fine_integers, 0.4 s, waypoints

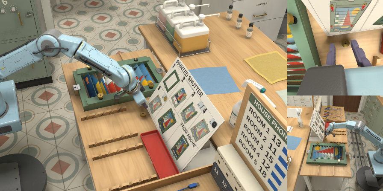R 743 -261 915, 46 1 -89, 2 -100 0, 37. Base. Camera 329 -1312 1968, 28 69 -67, 93 -36 2
74309,-26069,91537,-30428,-323,-7475,3714,0,0,0

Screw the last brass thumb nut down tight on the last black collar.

73281,-27531,85693,-30322,-1500,-7320,3714,-3,-5,0
